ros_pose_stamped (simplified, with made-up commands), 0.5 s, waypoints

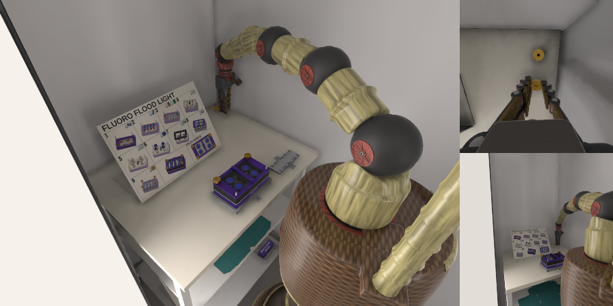R 635 -574 43, 0 0 -100, -28 -96 0, 23. Base. Camera 166 514 775, 29 -70 -66, -93 -38 0
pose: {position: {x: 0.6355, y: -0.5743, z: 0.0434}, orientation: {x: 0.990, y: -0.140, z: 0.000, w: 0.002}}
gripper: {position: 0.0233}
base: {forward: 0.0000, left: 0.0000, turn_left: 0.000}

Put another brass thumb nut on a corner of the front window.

pose: {position: {x: 0.5630, y: -0.4890, z: 0.0777}, orientation: {x: 0.992, y: 0.129, z: -0.002, w: 0.001}}
gripper: {position: 0.0135}
